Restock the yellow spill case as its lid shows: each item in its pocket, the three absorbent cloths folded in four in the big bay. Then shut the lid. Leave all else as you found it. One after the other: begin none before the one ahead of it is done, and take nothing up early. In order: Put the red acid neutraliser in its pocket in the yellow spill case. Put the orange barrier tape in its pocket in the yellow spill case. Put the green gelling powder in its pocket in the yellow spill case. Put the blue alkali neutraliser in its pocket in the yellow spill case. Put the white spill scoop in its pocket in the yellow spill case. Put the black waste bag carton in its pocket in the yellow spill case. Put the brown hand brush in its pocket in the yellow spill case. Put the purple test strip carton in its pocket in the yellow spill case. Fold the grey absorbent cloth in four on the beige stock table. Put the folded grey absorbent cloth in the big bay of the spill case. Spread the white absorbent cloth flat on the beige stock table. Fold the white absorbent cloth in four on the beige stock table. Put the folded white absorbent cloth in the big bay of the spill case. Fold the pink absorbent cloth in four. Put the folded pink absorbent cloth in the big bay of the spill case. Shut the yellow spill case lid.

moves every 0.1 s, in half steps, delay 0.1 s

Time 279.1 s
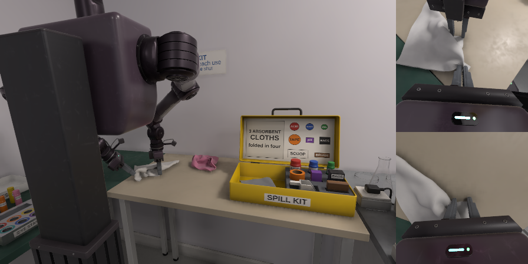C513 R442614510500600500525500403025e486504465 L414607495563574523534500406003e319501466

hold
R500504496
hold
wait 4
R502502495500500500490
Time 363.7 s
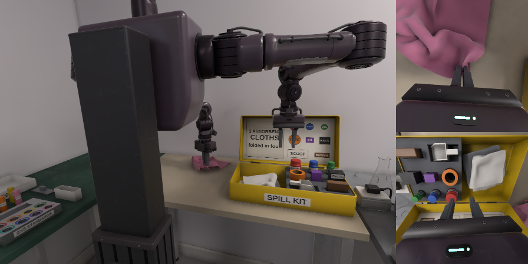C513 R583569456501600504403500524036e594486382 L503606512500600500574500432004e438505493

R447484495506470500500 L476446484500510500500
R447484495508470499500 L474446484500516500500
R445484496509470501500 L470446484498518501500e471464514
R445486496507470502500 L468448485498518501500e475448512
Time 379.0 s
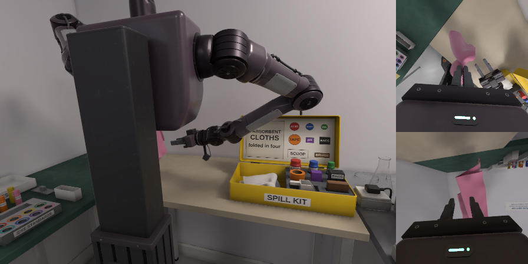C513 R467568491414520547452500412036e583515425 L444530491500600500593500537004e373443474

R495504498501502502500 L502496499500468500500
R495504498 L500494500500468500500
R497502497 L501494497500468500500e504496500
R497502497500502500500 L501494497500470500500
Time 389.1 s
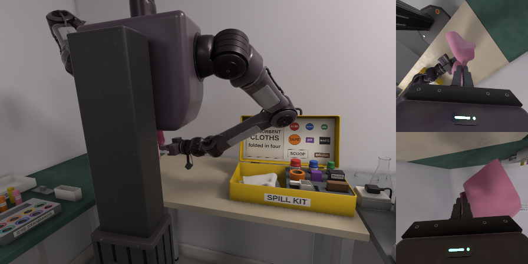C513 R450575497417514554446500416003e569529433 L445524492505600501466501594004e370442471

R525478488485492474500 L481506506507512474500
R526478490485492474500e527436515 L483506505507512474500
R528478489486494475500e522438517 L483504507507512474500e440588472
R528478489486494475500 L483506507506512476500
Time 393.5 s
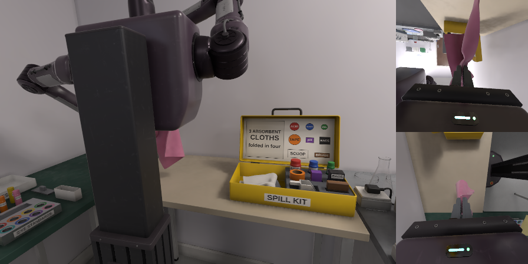C513 R471521489509600498473500404003e527433449 L441558498595517474527499596004e344490459

hold
hold
hold
hold
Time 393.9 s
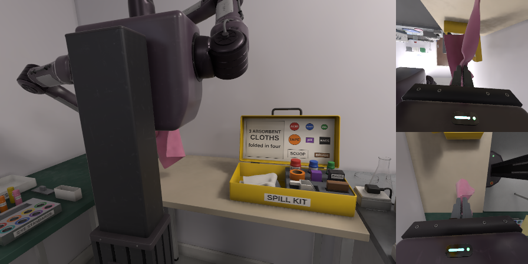C513 R471521489509600498473500404003e527433449 L441558498595517474527499596004e344490459

hold
hold
hold
hold
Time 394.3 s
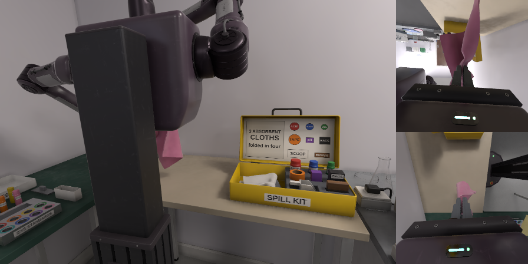C513 R471521489509600498473500404003e527433449 L441558498595517474527499596004e344490459

hold
hold
hold
hold
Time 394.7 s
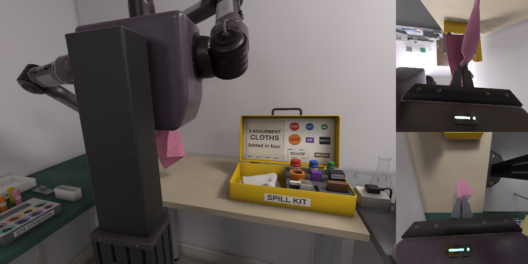C513 R471521489509600498473500404003e527433449 L441558498595517474527499596004e344490459

hold
hold
hold
hold
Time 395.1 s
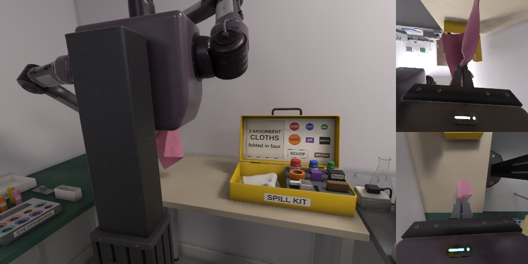C513 R471521489509600498473500404003e527433449 L441558498595517474527499596004e344490459

hold
hold
hold
hold
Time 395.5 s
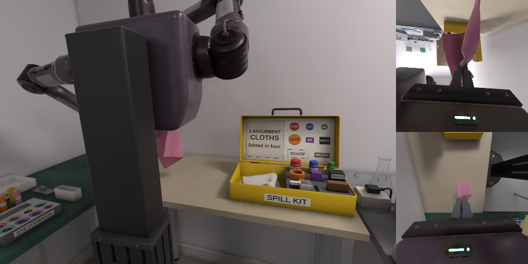C513 R471521489509600498473500404003e527433449 L441558498595517474527499596004e344490459

hold
hold
hold
hold
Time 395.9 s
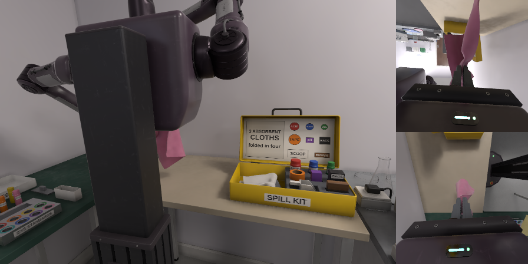C513 R471521489509600498473500404003e527433449 L441558498595517474527499596004e344490459

L503502497499500498540
L507504497
L509504496
L510506494
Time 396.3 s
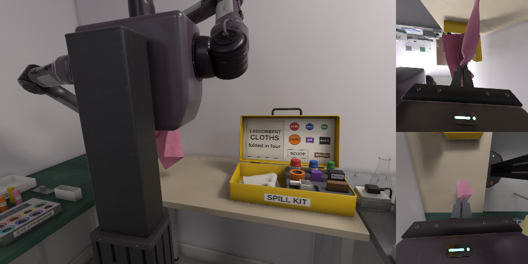C513 R471521489509600498473500404003e527433449 L441559498595516474526500596004e344490459

L512508493497502499500
L512508493
L509504494
L507502495
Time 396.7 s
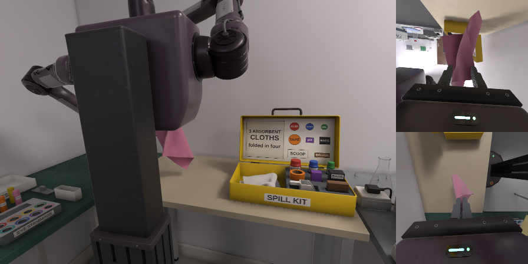C513 R471521489509600498473500404003e527433449 L443561497595515473527501596044e346491462

hold
L501500497
hold
hold
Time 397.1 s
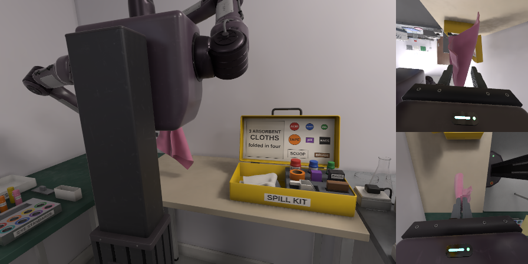C513 R471521489509600498473500404003e527433449 L444561497595515473527501596044e346492462

hold
hold
L503498497
hold
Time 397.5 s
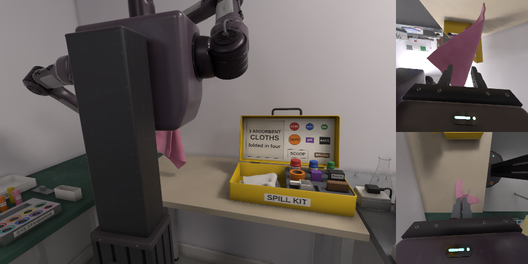C513 R471521489509600498473500404003e527433449 L444561497595515473527501596044e346492462

L503498497
hold
hold
hold
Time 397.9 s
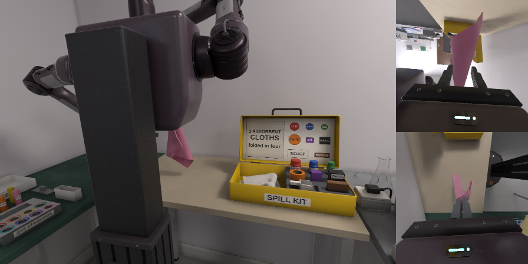C513 R471521489509600498473500404003e527433449 L444561497595516473527501596044e346492463

hold
hold
L489502500
L477506503501498497500
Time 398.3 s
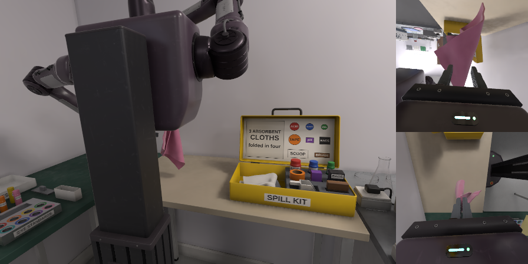C513 R471521489509600498473500404003e527433449 L444561497595516473527501596044e346492463

L466510507
L460512507
L462518507
L466526507499500498500
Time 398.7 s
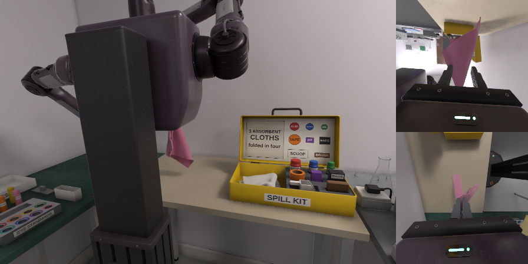C513 R471521489509600498473500404003e527433449 L437564499595514474526500596044e345492461

L471530507
L474532504
L480526504
L487518501
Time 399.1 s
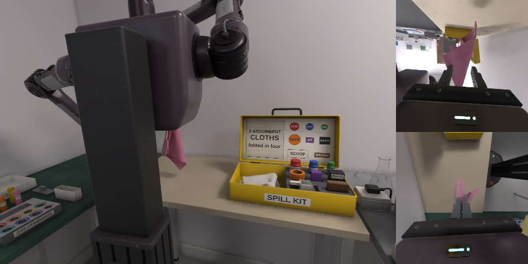C513 R471521489509600498473500404003e527433449 L430571500596513474526500596044e347495463

L495508498
hold
hold
hold
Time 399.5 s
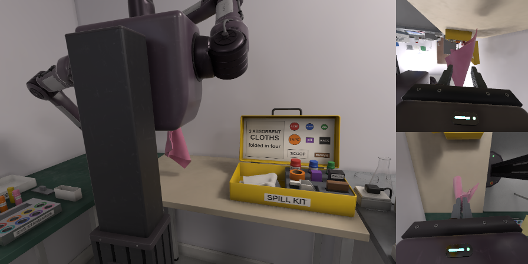C513 R471521489509600498473500404003e527433449 L428573501596513474526500596044e347496464

hold
hold
hold
L501498497
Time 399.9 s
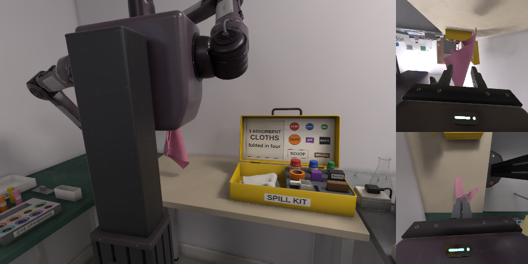C513 R471521489509600498473500404003e527433449 L428573501596513474526500596044e347496464

hold
hold
hold
hold
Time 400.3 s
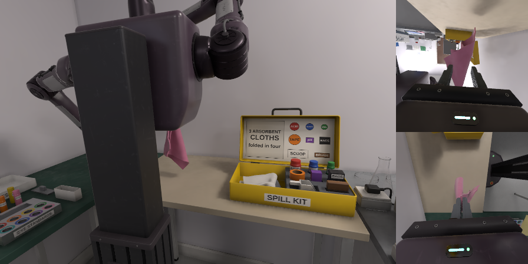C513 R471521489509600498473500404003e527433449 L428573501596514474526500596044e347496464

hold
hold
hold
hold
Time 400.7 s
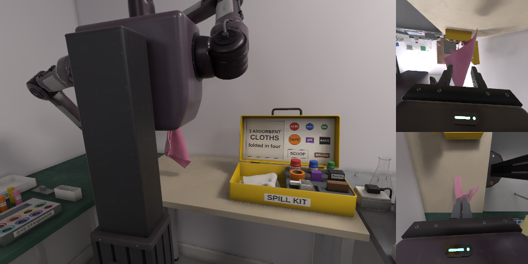C513 R471521489509600498473500404003e527433449 L428573501596513474526500596044e347496464

hold
hold
hold
hold
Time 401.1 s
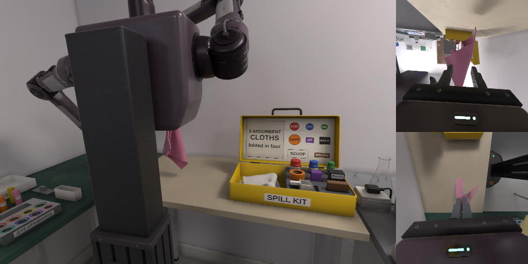C513 R471521489509600498473500404003e527433449 L428573501596513474526500596044e347496464

hold
hold
hold
hold
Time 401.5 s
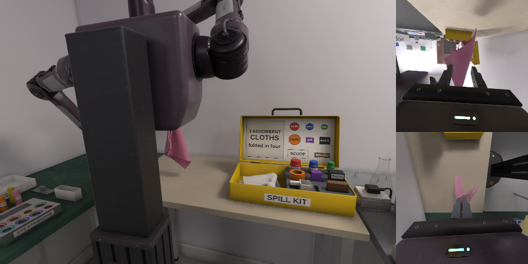C513 R471521489509600498473500404003e527433449 L428573501596513474526500596044e347496464

hold
hold
hold
hold
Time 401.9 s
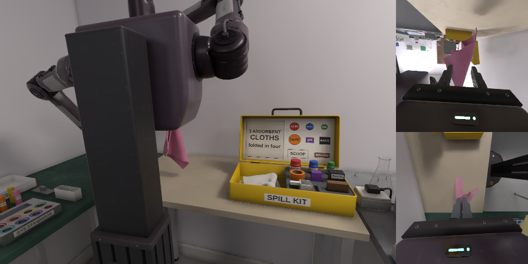C513 R471521489509600498473500404003e527433449 L428573501596513474526500596044e347496464

hold
hold
hold
hold
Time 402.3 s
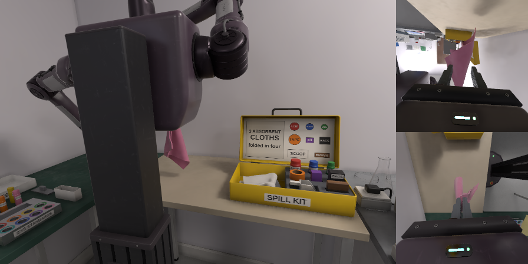C513 R471521489509600498473500404003e527433449 L428573501596513474526500596044e347496464

hold
hold
hold
hold
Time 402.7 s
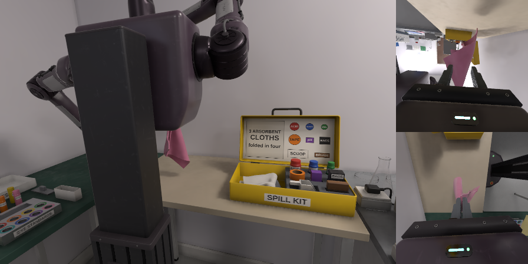C513 R471521489509600498473500404003e527433449 L428573501596513474526500596044e347496464

hold
hold
hold
hold
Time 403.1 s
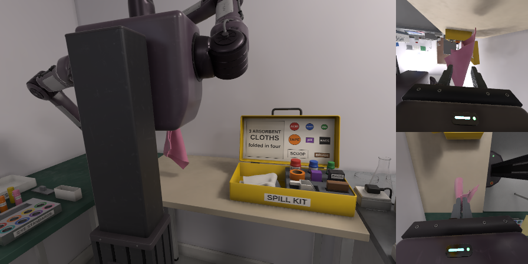C513 R471521489509600498473500404003e527433449 L428573501596513474526500596044e347496464

hold
hold
hold
hold
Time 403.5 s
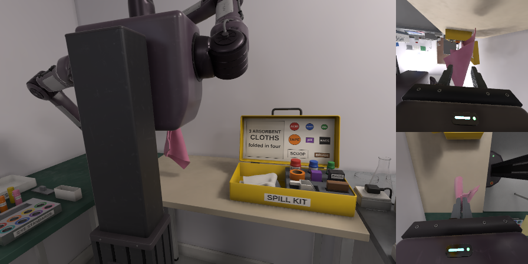C513 R471521489509600498473500404003e527433449 L428573501596513474526500596044e347496464

hold
hold
hold
hold
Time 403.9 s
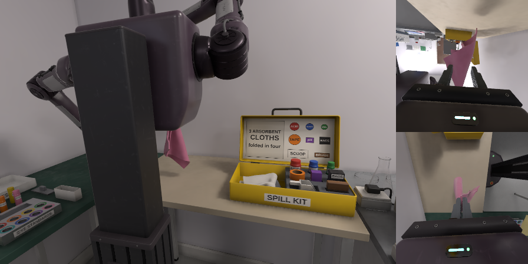C513 R471521489509600498473500404003e527433449 L428573501596513474526500596044e347496464

hold
hold
hold
hold
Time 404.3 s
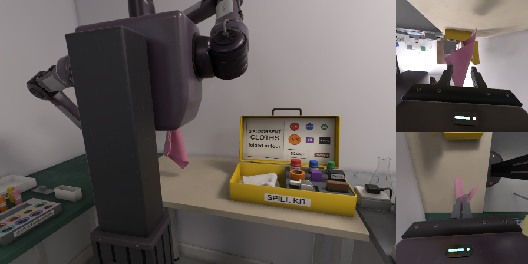C513 R471521489509600498473500404003e527433449 L428573501596513474526500596044e347496464

hold
hold
hold
hold
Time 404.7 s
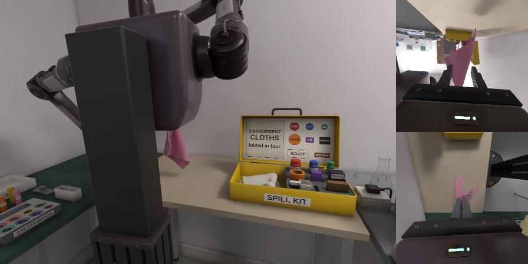C513 R471521489509600498473500404003e527433449 L428573501596513474526500596044e347496464

hold
hold
hold
hold
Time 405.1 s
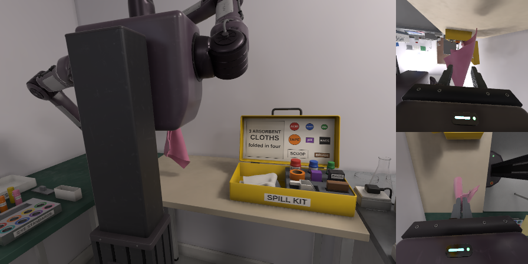C513 R471521489509600498473500404003e527433449 L428573501596513474526500596044e347496464

hold
hold
hold
hold
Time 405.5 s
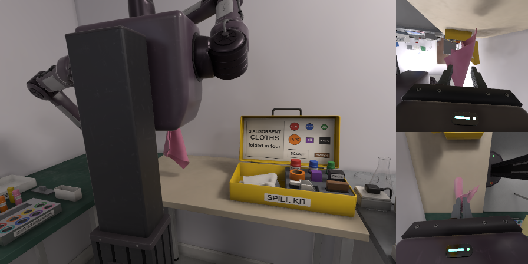C513 R471521489509600498473500404003e527433449 L428573501596513474526500596044e347496464

hold
hold
hold
hold
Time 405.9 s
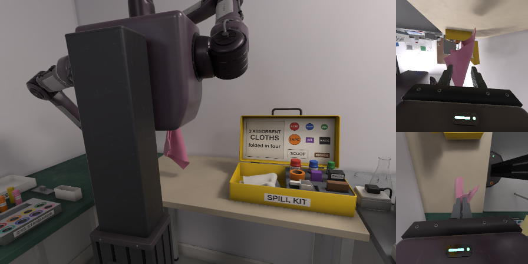C513 R471521489509600498473500404003e527433449 L428573501596513474526500596044e347496464

hold
hold
hold
hold
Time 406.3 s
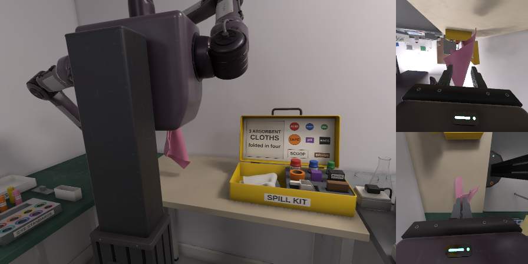C513 R471521489509600498473500404003e527433449 L428573501596513474526500596044e347496464

hold
hold
hold
hold
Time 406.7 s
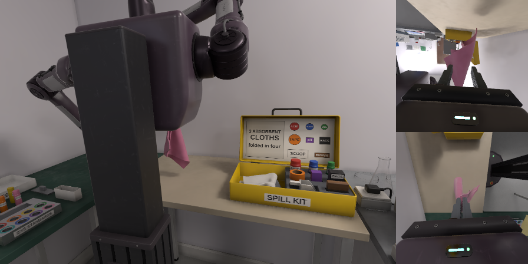C513 R471521489509600498473500404003e527433449 L428573501596513474526500596044e347496464

hold
hold
hold
hold
R506498498500508500500 L507496497501498502492
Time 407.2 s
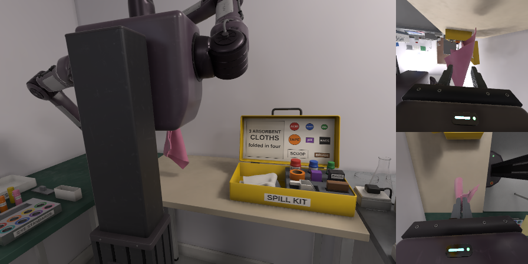C513 R471521489509600498473500404003e527433449 L428573501596513474526500596044e347496464

R511498500500516500500e499498496 L514494499500494504500
R513500501501520502500e499492492 L521492498500490506500
R515498500501526502500 L522490496500488506500
R517498500500530500500 L525490497500488506500
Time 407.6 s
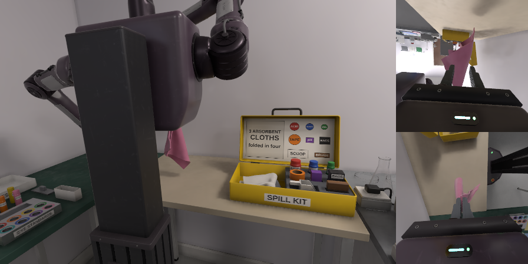C513 R473521490508600497461500408003e528432448 L431572501596517479521501598036e346495463

R516498502500528500500 L525490499500488506500
R516500502500528500500 L525490499500488506500
R515498500500530500500e501498497 L523492499500488506500
R515498500500530500500e497492493 L523492497500488506500
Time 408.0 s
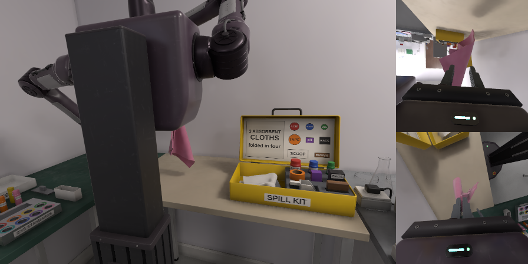C513 R476521491507600495441500419003e531433449 L437571501597521488512502599036e344493459

R515498500500528500500e503498497 L525490497500488506500
R515498500500528500500e508506503 L525490497498488507500
R516500502500530500500e509508507 L525490499498488507500
R517500504500530500500 L525490499500488506500
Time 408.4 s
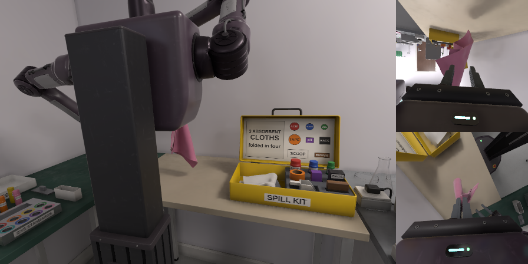C513 R479521492506600493425500434003e532433448 L442569501596526497502503600036e343492456

R516498502500528500500 L523492499500488506500
R515498500500528500500e506500498 L523492497500488504500
R515498500500528500500e502494493 L524490495500488504500
R515498500500528500500e505498496 L525490497500488506500
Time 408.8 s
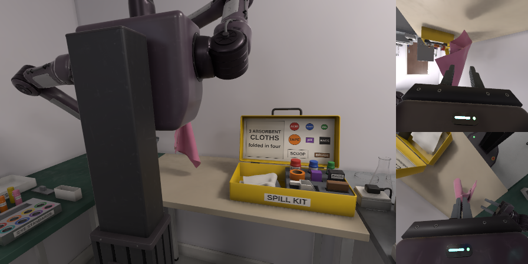C513 R483521493504600492412500453003e535434448 L447567501595530506493503600036e342491454

R516498502502530499500 L523490499500488506500
R516500502502530499500 L523492499500488506500
R516500502500528500500 L523492497500488506500
R516498502500528500500 L525490497498488507500
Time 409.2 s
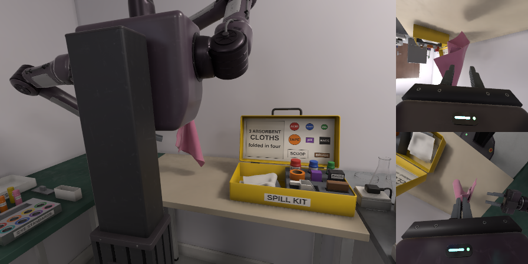C513 R486521494503600492404500473003e538434447 L452566502593535514484503599036e342491454

R514498503500528500500 L525490497498488507500
R513498501500528500500 L525490497500488506500
R515498500501530502500 L523492497500488506500
R516500502500530500500 L523492497500488506500
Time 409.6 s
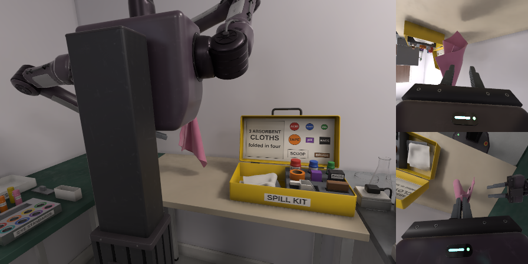C513 R489521495500600491400500495003e541436448 L457564502589539523474502597036e342491454

R516500502500528500500e507504502 L523490497500488506500
R516498502500528500500 L523490497500490506500
R515498500500528500500 L523490497500490506500
R513500501500526500500 L522492496500488506500
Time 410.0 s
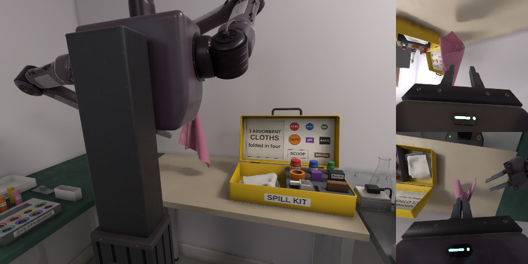C513 R492521497498600491402500517003e544437448 L462562502585544530466501594036e343491456

R512500502502524499500 L520492496500490504500
R509498501502520499500e517530515 L514494497500492504500
R508498499500514500500e520542524 L509496496499494503500
Re511528517 L507496497
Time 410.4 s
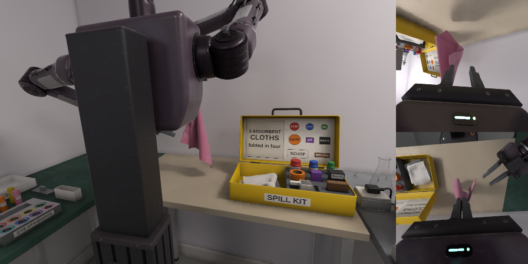C513 R494521497497600492406500533003e548441449 L465561501581547536459500591036e344493459

R503498497500502500500 L504498499
R501498497
hold
hold
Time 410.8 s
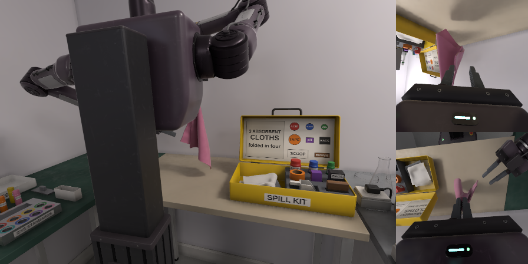C513 R494521498497600492406500535003e550444451 L466561502580547536459500591036e345493460

hold
hold
hold
hold
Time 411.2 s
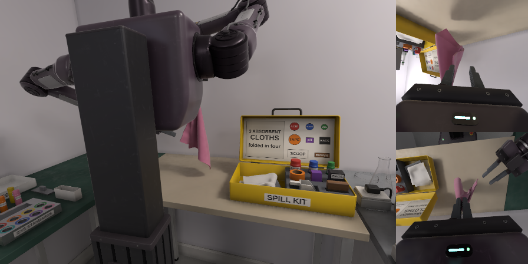C513 R494521498497600492406500535003e550444451 L466561502580547536459500591036e345493460

hold
hold
hold
hold
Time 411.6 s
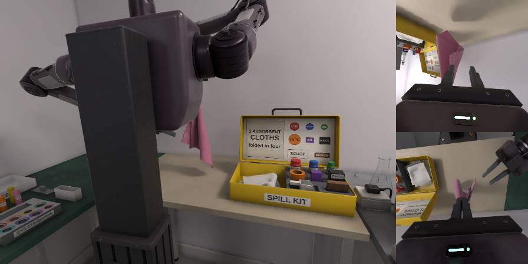C513 R494521498497600492406500535003e550444451 L466561502580547536459500591036e345493460

hold
hold
hold
hold
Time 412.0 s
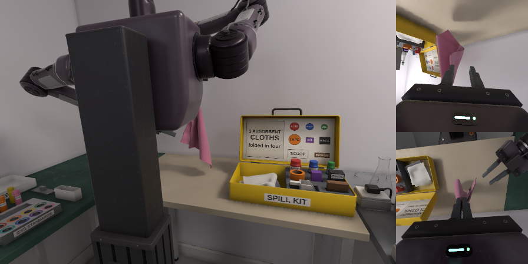C513 R494521498497600492406500535003e550444451 L466561502580547536459500591036e345493460

hold
hold
hold
hold
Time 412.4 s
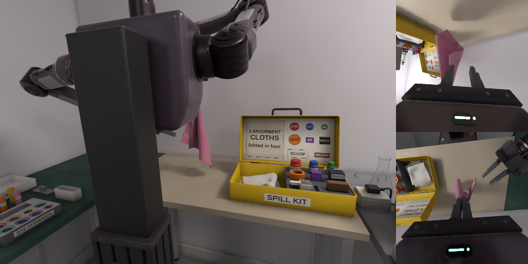C513 R494521498497600492406500535003e550444451 L466561502580547536459500591036e345493460

hold
hold
hold
hold
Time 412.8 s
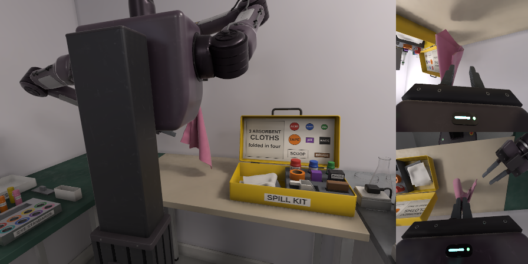C513 R494521498497600492406500535003e550444451 L466561502580547536459500591036e345493460

hold
hold
hold
hold
